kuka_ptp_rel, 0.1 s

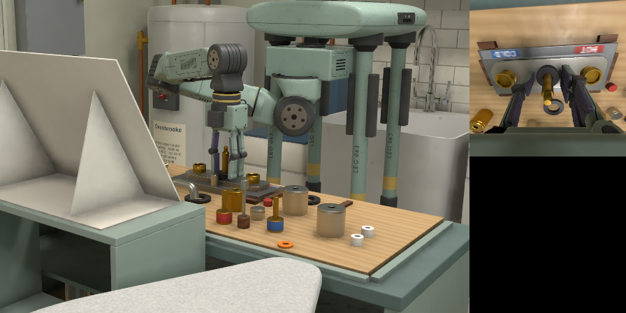R joints 61 104 -68 126 -66 99 -108, 577 30 61, 0 0 -100, 6 100 0, 48. Torso joints 573. Camera 1732 893 412, -79 -57 -22, -59 81 2

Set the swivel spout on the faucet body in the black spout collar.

PTP_REL {A1 -0.18, A2 0.83, A3 1.42, A4 -1.23, A5 1.37, A6 1.07, A7 -0.29}
